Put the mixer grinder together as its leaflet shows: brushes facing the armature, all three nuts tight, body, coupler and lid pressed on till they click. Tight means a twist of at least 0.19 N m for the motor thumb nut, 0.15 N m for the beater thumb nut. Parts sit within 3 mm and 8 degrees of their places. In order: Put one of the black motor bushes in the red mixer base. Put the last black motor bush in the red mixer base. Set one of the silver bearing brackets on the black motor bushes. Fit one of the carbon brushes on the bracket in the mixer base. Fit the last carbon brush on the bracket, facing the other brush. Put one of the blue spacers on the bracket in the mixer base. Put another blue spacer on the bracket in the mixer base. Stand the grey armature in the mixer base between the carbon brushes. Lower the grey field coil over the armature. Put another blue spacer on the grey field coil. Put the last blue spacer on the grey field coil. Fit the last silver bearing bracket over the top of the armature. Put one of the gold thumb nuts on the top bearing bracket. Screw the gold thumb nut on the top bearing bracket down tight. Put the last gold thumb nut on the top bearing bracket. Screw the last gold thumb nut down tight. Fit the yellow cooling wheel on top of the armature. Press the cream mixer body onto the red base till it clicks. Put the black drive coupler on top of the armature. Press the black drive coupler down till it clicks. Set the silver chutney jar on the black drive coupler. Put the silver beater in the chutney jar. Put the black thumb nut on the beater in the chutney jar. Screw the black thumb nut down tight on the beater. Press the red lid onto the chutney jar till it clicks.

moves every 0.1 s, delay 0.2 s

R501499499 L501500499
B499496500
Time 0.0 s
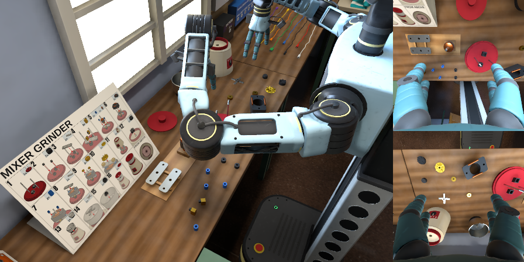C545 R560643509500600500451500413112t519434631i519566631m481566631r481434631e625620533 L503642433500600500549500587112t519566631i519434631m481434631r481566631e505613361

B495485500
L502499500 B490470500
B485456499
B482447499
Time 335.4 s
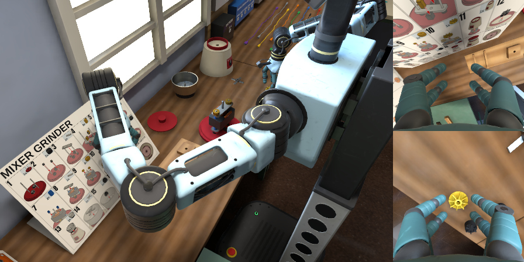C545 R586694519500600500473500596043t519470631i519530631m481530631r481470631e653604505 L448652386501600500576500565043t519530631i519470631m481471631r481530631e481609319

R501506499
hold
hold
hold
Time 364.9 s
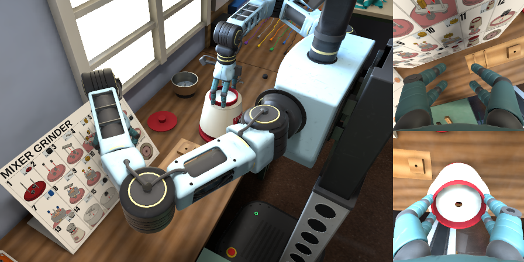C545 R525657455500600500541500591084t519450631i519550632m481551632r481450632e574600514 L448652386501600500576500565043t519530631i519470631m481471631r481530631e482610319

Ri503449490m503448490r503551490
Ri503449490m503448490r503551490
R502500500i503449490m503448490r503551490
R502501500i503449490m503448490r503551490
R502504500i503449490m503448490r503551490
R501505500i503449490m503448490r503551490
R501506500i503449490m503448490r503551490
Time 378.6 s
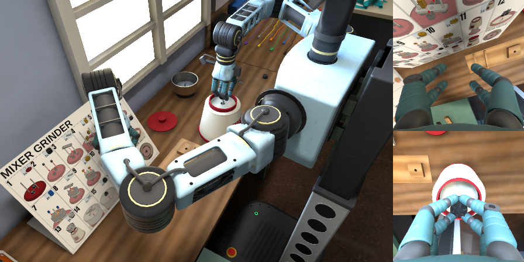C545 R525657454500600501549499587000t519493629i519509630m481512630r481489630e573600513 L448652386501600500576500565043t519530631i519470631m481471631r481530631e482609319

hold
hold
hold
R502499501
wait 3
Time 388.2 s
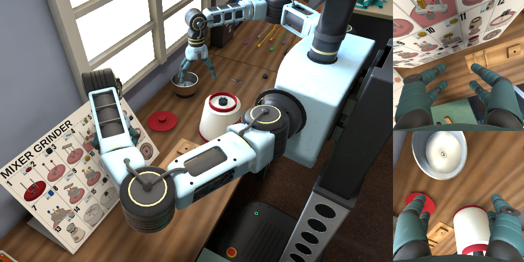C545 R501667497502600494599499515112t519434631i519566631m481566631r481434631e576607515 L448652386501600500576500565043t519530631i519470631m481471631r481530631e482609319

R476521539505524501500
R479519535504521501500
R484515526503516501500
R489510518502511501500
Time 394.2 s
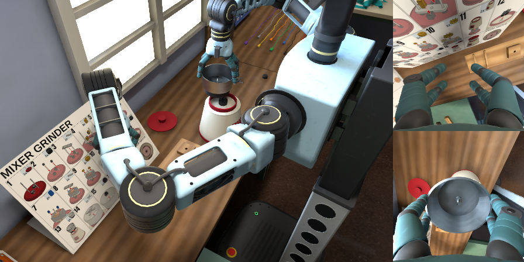C545 R521641461500600500597500475105t519441632i519562631m481561632r481439632e576592513 L448652386501600500576500565043t519530631i519470631m481471631r481530631e482609319

hold
hold
hold
hold
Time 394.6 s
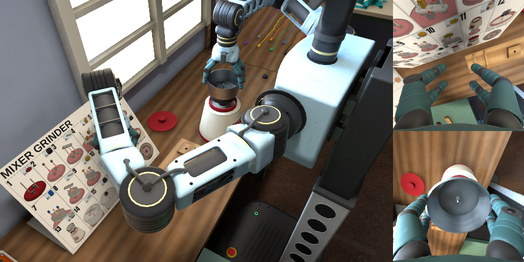C545 R525642455500600500597500475105t519441632i519562631m481561632r481439632e575592512 L448652386501600500576500565043t519530631i519470631m481471631r481530631e482609319

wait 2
R502500501500500501500
R502502501
R502504501
R502505501
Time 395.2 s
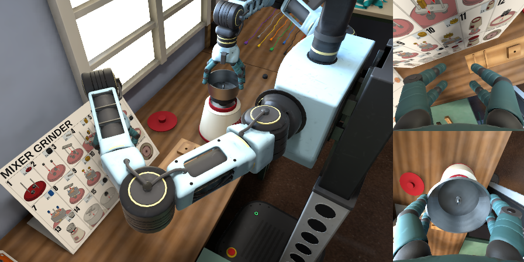C545 R525642455500600500597500475105t519441632i519562631m481561632r481439632e575592512 L448652386501600500576500565043t519530631i519470631m481471631r481530631e482609319

R502506501
R502506501
R502506501
R502506501
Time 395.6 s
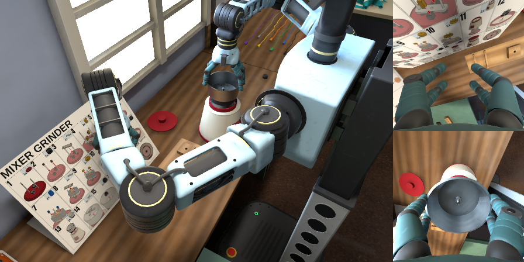C545 R525644455500600500597500475105t519441632i519562631m481561632r481439632e575593513 L448652386501600500576500565043t519530631i519470631m481471631r481530631e482609319

R502506501
R502505500
R502505500
R502505500
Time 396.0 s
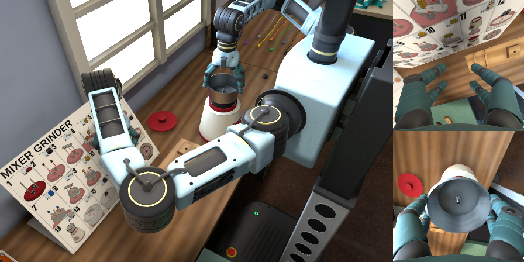C545 R525647455500600500597500475105t519441632i519562631m481561632r481439632e575594513 L448652386501600500576500565043t519530631i519470631m481471631r481530631e482609319

R501506500
R501506500
R501506500
R502505500
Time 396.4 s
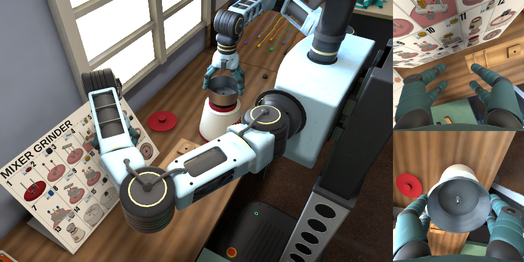C545 R525649455500600500597500475105t519441632i519562631m481561632r481439632e575595513 L448652386501600500576500565043t519530631i519470631m481471631r481530631e482609319

R502503500
hold
hold
R501500500t499513503i501478504m501479504r501522504
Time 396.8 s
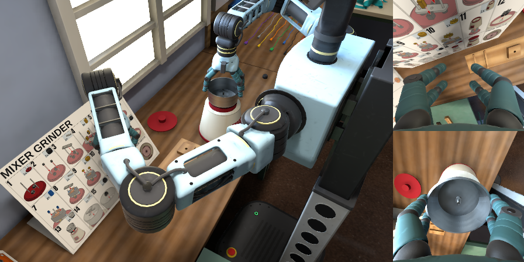C545 R525651455500600500597500475105t519440632i519562631m481561632r481439631e575596513 L448652386501600500576500565043t519530631i519470631m481471631r481530631e482609319

Rt500504501i500493502m500493502r500507502
Rt500499500i500501500m500501500r500499500
R502500500t500497500i500503500m500502500r500497500
Rt500497500
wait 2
Rt500500501
hold
Rr500501501
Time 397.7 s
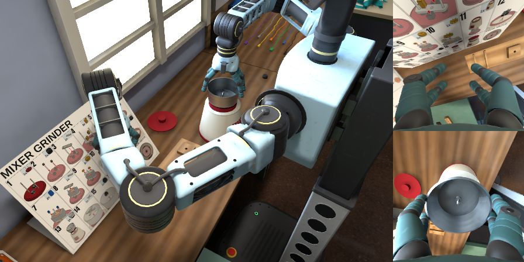C545 R525651455500600500597500475112t519436632i519565631m481564632r481434631e575596513 L448652386501600500576500565043t519530631i519470631m481471631r481530631e482609319

Rt500501500
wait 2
R501496500t500501500
R501491500
R501483500
R502478500t500499500
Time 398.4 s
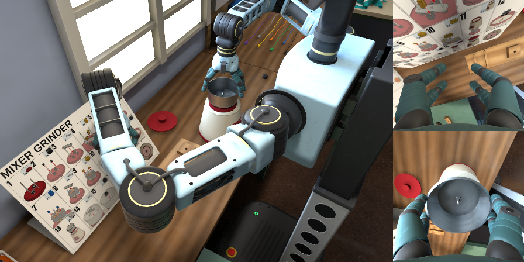C545 R525650455500600500597500475112t519436632i519565631m481564632r481434632e575596513 L448652386501600500576500565043t519530631i519470631m481471631r481530631e482609319

R502477500500500499500t500498500i500501500m500501500r500500499
R502479501t500498499r500499499
R501486500m500502499
hold
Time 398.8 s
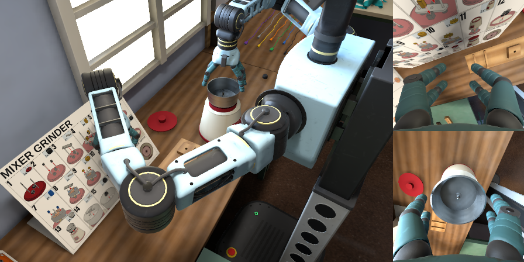C545 R525644455500600500597500475112t519435632i519566631m481564632r481435632e575593513 L448652386501600500576500565043t519530631i519470631m481471631r481530631e482609319

R501497500t499499500
hold
hold
hold
hold
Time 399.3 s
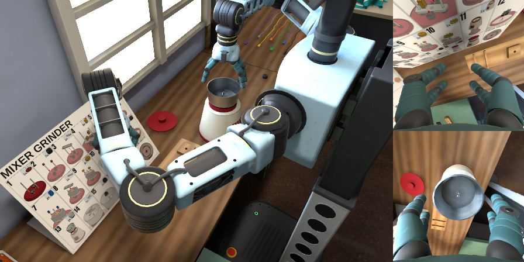C545 R525641455501600500597499475112t518434631i519566631m481566631r481434631e575592512 L448652386501600500576500565043t519530631i519470631m481471631r481530631e482609319

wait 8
R502497501500500501500
R503495504500499501500e505496502
R506495512499498501500e513498506
R509497523498496501500t500506500i500494500m500493500r500506500
R514504537497494501500t500512500i500488500m500487500r500512500
R518511548496492501500i500488500m500487500r500512500
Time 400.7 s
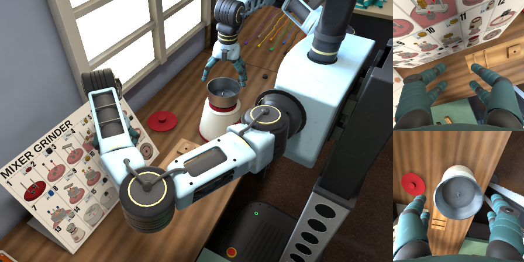C545 R525640456500600500597500476112t518434631i519566631m481566631r481434631e577591513 L448652386501600500576500565043t519530631i519470631m481471631r481530631e482609319

R520521556495491501500t500511500i500489500m500488500r500511500
R521530559495490501500t500511500i500489500m500488500r500511500
R521537559495490501500t500511497i500489498m500488494r500511497
R521542559495490500500t500511491i500489493m500488489r500511492
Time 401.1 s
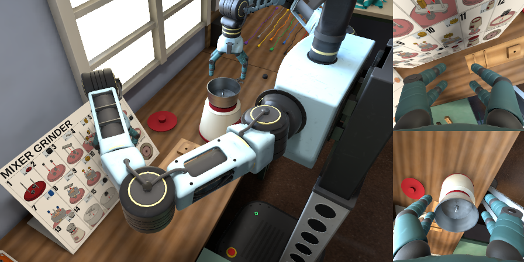C545 R530643469499600495599501483091t518446631i519554631m481553631r481446631e590596519 L448652386501600500576499565043t519530631i519470631m481471631r481530631e482609319

R521544558495491500500t500514484i500488486m500483482r500514485
R521546558495491500500t500515484i500484483m500486485r500516483
R521546558496491500500t501512487i500486485m500489488r500513486
R521546558496490500500t500509491i500490489m500491492r500509490
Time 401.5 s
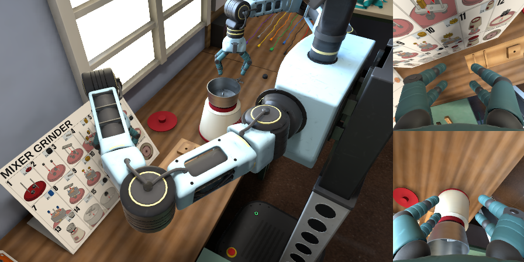C545 R536655488499599488600500494062t518462623i519541626m481537622r481460625e607605523 L448652386501600500576500565043t519530631i519470631m481471631r481530631e482609319

R521546557496490500500t500508495i500491493m500493495r500508494e521511497
R520547557496491500500t500501500i500498499m500498499r500502499e513507498
R520548557496491500500t500504498i500493497m500494497r500507497e508509498
R519547556496491500500t500502500i500497499m500498500r500503499e501511499
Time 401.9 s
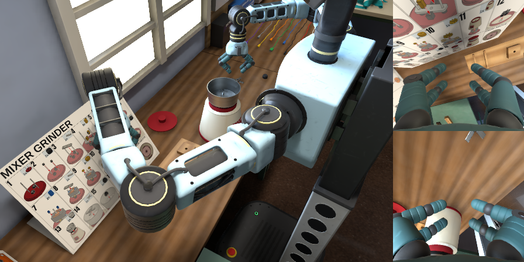C545 R542670506501598482600500505034t519476609i519526611m481524610r481474611e618610522 L448652386501600500576500565043t519530631i519470631m481471631r481530631e482609319

R518544551496492500500i500498499e496511500
R516539545497493500500i500499500
R512531534498495500500
R508521524499496500500
